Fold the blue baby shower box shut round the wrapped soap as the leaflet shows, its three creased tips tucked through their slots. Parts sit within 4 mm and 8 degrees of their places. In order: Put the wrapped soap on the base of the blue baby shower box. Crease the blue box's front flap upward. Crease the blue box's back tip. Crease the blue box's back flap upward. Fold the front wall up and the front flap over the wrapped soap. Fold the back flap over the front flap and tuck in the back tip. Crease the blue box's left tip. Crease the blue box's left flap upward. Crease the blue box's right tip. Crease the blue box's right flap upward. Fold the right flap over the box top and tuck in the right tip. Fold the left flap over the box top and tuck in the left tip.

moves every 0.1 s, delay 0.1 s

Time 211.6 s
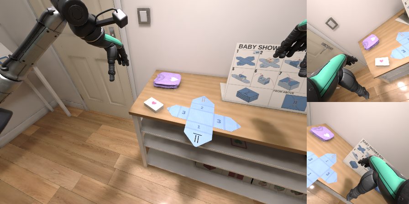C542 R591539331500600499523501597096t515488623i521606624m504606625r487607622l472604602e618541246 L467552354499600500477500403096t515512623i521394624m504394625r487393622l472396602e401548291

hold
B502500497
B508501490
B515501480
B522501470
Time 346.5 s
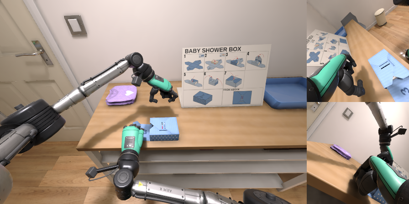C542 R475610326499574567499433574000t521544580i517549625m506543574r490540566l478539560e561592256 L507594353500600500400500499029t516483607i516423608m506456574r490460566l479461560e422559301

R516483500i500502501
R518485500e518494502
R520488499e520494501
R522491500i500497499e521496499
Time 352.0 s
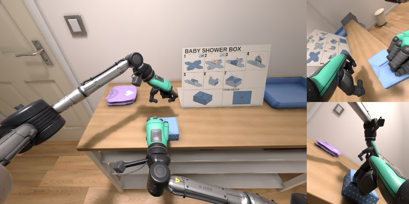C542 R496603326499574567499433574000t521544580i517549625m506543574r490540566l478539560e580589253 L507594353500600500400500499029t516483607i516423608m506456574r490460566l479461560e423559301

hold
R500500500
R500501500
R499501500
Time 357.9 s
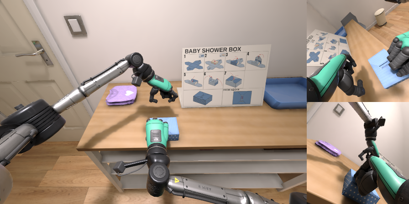C542 R495603326499574567499433574000t521544580i518546624m506543574r490540566l478539560e580589253 L507594353500600500400500499029t516483607i516423608m506456574r490460566l479461560e423559301

R512498503
R512500503
R509503502
R504504501
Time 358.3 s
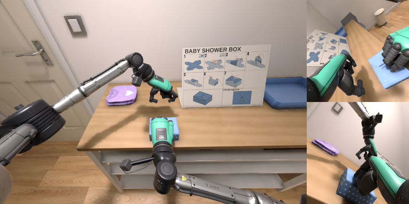C542 R500603327499574567499433574000t521544580i518548624m506543574r490540566l478539560e583588252 L507594353500600500400500499029t516483607i516423608m506456574r490460566l479461560e422559301

R501504500
R500503500
Ri499500500
hold
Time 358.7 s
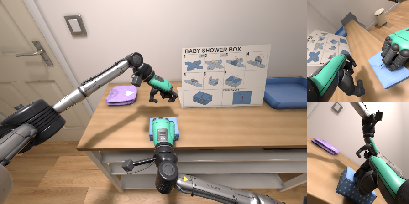C542 R501604327499574567499433574000t521544580i517549625m506543574r490540566l478539560e584588252 L507594353500600500400500499029t516483607i516423608m506456574r490460566l479461560e423559301

hold
R500497500
R500493499
R499487496e502496504
R499482490
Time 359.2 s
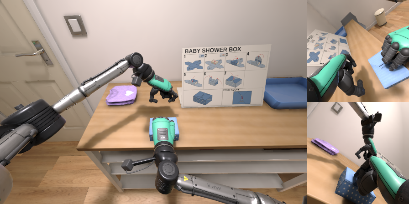C542 R501601327499574567499433574000t521544580i517548625m506543574r490540566l478539560e584587252 L507594353500600500400500499029t516483607i516423608m506456574r490460566l479461560e422559300

R498481481
R497481473
R496483468e499503497
R496484466e497504498
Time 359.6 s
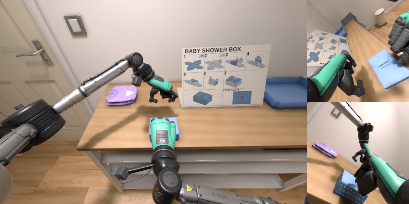C542 R500594318499574567499433574000t521544580i517548625m506543574r490540566l478539560e585588252 L507594353500600500400500499029t516483607i516423608m506456574r490460566l479461560e423559301

R496486467e495505498
R496488470e494505497
R497490477e495503498
R498494485
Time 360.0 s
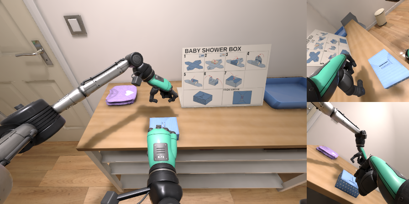C542 R498588304499574567499433574000t521544580i517548625m506543574r490540566l478539560e583590250 L507594353500600500400500499029t516483607i516423608m506456574r490460566l479461560e423559301

R498497493
R499499498
hold
hold
R505504509
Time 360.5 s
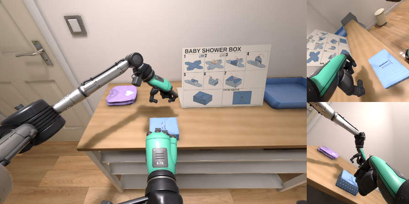C542 R498588302499574567499433574000t521544580i517548625m506543574r490540566l478539560e582590250 L507594353500600500400500499029t516483607i516423608m506456574r490460566l479461560e423559300

R511509519
R516514529
R519517534e520489498
R521518536e520488499
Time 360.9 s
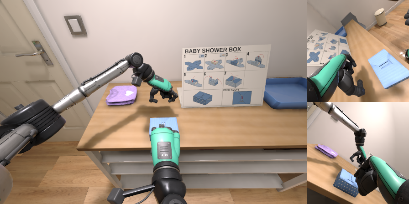C542 R503592311499574567499433574000t521544580i517548625m506543574r490540566l478539560e589587249 L507594353500600500400500499029t516483607i516423608m506456574r490460566l479461560e423559301

R521517535e517489499
R517517530
R513515524
R507512514
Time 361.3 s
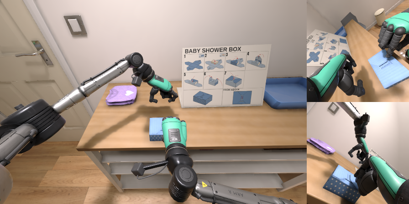C542 R510599324499574567499433574000t521544580i517548625m506543574r490540566l478539560e593584249 L507594353500600500400500499029t516483607i516423608m506456574r490460566l479461560e422559300

R503508507
R501504502
hold
hold
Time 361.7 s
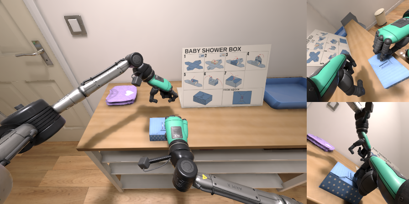C542 R512603328499574567499433574000t521544580i517548625m506543574r490540566l478539560e594584248 L507594353500600500400500499029t516483607i516423608m506456574r490460566l479461560e423559301

R500502499
R500504499
R500504499
R500503500
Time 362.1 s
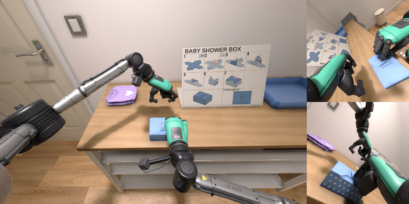C542 R512604328499574567499433574000t521544580i517548625m506543574r490540566l478539560e594585248 L507594353500600500400500499029t516483607i516423608m506456574r490460566l479461560e423559301

R500502500
Ri500499500
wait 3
R499497500
R497494500i500498499
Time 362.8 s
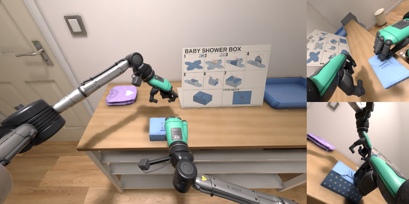C542 R512604328499574567499433574000t521544580i517549625m506543574r490540566l478539560e594585248 L507594353500600500400500499029t516483607i516423608m506456574r490460566l479461560e423559301

R490494500
R483496500e487502510
R481500500
R483502499i500499500
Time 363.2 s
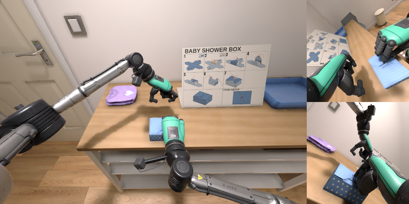C542 R507602328499574567499433574000t521544580i517547624m506543574r490540566l478539560e589586251 L507594353500600500400500499029t516483607i516423608m506456574r490460566l479461560e422559301

R490505499
R496505500i500501500
hold
R500502500
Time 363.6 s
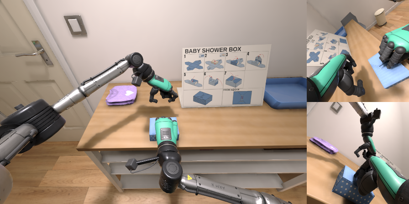C542 R503604328499574567499433574000t521544580i517546624m506543574r490540566l478539560e586587251 L507594353500600500400500499029t516483607i516423608m506456574r490460566l479461560e423559301

Ri500502501
L500500500
Ri499503501
hold
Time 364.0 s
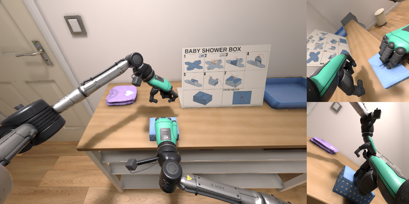C542 R503604328499574567499433574000t521544580i517549625m506543574r490540566l478539560e586587251 L507594353500600500400500499029t516483607i516423608m506456574r490460566l479461560e423559301

hold
R501497500
R501492499i500499500
R499486495
R497482489
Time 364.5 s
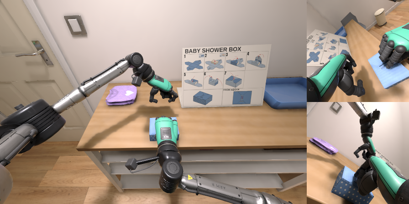C542 R503602327499574567499433574000t521544580i517549625m506543574r490540566l478539560e586587251 L507594353500600500400500499029t516483607i516423608m506456574r490460566l479461560e423559300

R495481480e500499502
R494482473e499500500
R493483468e497503498
R492484465e494506497
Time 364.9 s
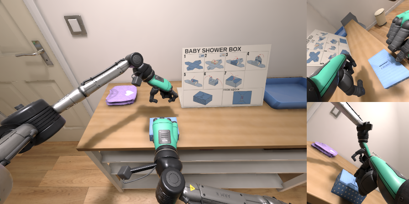C542 R501594317499574567499433574000t521544580i517548625m506543574r490540566l478539560e586587251 L507594353500600500400500499029t516483607i516423608m506456574r490460566l479461560e423559301

R493486466e493507498
R493487470e492506499
R494491478
R497494485
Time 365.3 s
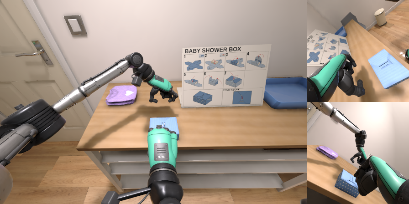C542 R498588304499574567499433574000t521544580i517548625m506543574r490540566l478539560e583589250 L507594353500600500400500500029t516483607i516423608m506456574r490460566l479461560e423559301

R499497492
hold
hold
hold
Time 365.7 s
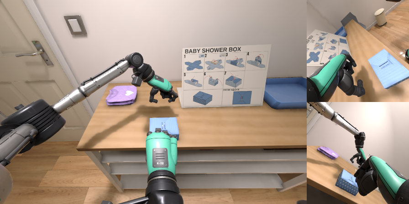C542 R498587302499574567499433574000t521544580i517548625m506543574r490540566l478539560e582590250 L507594353500600500400500499029t516483607i516423608m506456574r490460566l479461560e423559301

hold
hold
hold
hold
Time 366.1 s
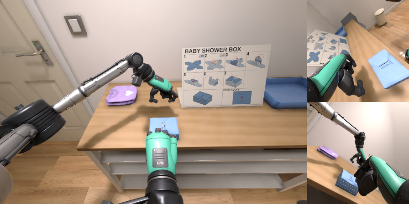C542 R498588302499574567499433574000t521544580i517548625m506543574r490540566l478539560e582590250 L507594353500600500400500499029t516483607i516423608m506456574r490460566l479461560e423559301

hold
hold
hold
hold
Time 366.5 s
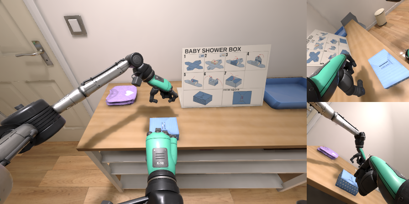C542 R498588302499574567499433574000t521544580i517548625m506543574r490540566l478539560e582590250 L507594353500600500400500499029t516483607i516423608m506456574r490460566l479461560e423559301

done
